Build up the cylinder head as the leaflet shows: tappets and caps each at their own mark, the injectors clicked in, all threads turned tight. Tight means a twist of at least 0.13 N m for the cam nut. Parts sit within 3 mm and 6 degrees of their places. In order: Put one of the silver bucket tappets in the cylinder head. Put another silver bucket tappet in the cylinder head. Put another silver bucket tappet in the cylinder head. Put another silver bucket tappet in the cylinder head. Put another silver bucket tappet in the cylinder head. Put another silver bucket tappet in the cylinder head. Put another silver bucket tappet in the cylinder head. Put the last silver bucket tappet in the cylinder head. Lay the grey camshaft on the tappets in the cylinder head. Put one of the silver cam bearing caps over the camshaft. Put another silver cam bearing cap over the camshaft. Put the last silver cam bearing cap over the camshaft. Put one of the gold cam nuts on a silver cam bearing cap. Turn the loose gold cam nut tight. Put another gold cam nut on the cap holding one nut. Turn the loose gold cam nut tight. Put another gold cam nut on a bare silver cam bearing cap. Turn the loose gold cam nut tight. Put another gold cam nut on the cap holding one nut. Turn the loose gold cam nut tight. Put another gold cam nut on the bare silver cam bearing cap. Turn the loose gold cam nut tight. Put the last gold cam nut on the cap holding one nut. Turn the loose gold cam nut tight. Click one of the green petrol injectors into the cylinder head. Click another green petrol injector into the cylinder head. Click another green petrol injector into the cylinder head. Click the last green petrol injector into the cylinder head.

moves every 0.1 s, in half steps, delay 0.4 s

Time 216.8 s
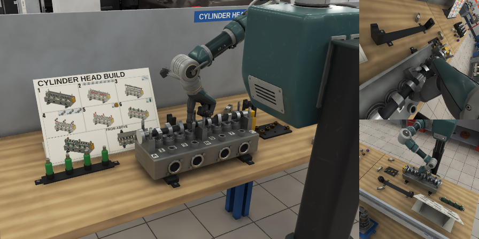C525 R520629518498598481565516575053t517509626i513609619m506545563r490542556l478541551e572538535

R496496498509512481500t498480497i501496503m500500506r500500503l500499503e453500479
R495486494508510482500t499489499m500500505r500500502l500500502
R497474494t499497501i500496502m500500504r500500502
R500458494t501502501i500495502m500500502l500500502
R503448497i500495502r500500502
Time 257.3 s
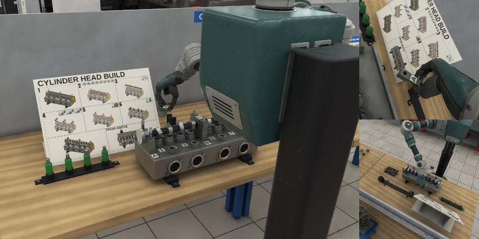C525 R494623543506599514409500541014t515532624i524561626m506561625r490543556l478542550e585532521

hold
hold
hold
hold
hold
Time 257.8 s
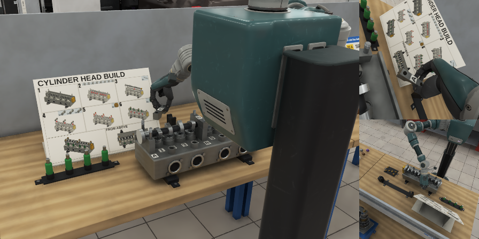C525 R490623538506599514409500541014t515532624i524561626m506561625r490543556l478542550e580532516

hold
hold
R496492484500506500500
R494486470500516500500
R490482454500536500500
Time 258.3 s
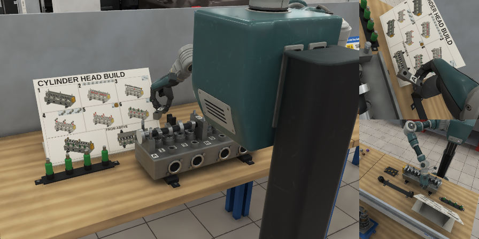C525 R490623537506599514409500541014t515532624i524561626m506561625r490543556l478542550e580532516

R490482449500556500500
R488480449500570500500
R489480453500574500500
R490482454499576499500
R490482454499576499500
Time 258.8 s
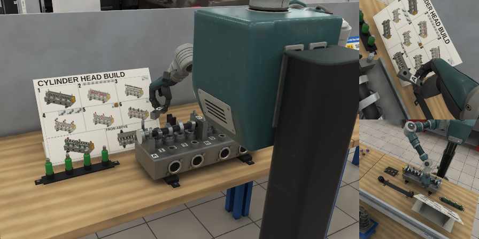C525 R489621531508599512417500556014t515532624i524561626m506561625r490543556l478542550e580533516

R490482454499576499500t504523492i497486495e421504489
R490482454499576499500
R492480456499576499500
R493480454499576499500
R493482454499574499500
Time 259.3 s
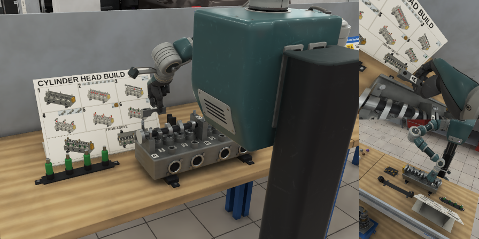C525 R486616520514599505467500594014t515532624i524561626m506561625r490543556l478542550e565536516

R492482453499574499500
R492482453499576499500
R492482453499576499500
R492482453499574499500
R492482450500570500500
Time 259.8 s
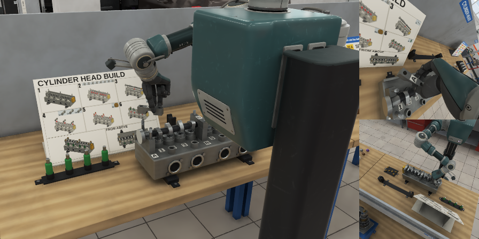C525 R485612510514599496526500597014t515532624i524561626m506560625r490543556l478542550e547539511

R492488450500554500500
R493500454500534500500t502523492m500491497
R495512469500516500500
R498516486
R499512496
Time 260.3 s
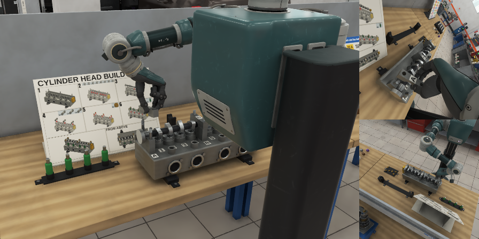C525 R482607498509599488579500562014t516532624i524561626m506560624r490543556l478542550e536543506

hold
R500500497500500500500
hold
hold
hold
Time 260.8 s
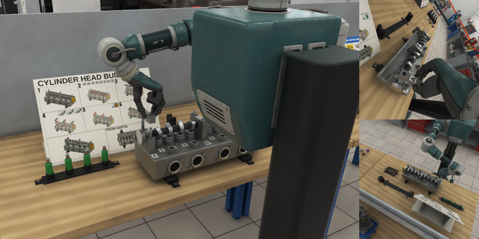C525 R481609492507599487587500549014t516532624i524561626m507560625r490543556l478542550e532543504

R501498499
R501498501t501523492i498487495m499491496
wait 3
R500508497503504500500e494490497
R500516497506506500500e489488494
R499522496507506499500e488496492
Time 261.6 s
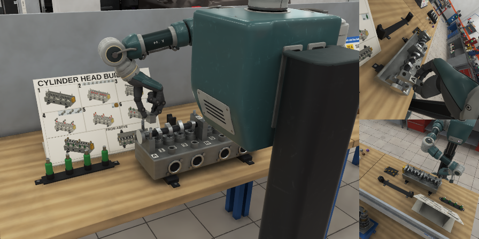C525 R481609493507599487587500548014t515531624i524560625m506560625r490543556l478542550e532543504

R500524494506506500500e488498492
R502526496e489502494
R500522497e493498496
R500528497e493510496
R500522497e493512496
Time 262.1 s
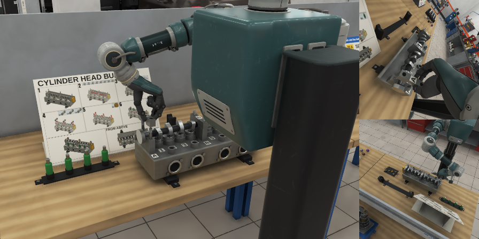C525 R481613493507599490589498545014t515531624i524560625m506560625r490543556l478542550e531542503

R502520496e497514497
R502514496e497506497
R500510497e499508499
Re499506499
hold
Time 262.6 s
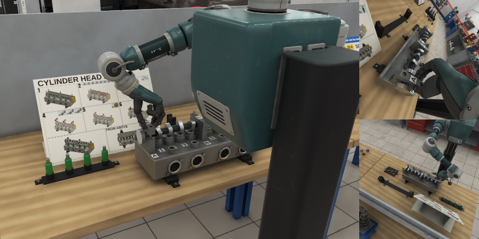C525 R481619493507599491590498544014t515531624i524560625m506560625r490543556l478542550e529543502

hold
hold
R502498496
Rt501518494i498491497m500493497
Rt500506498i499497499m500498499
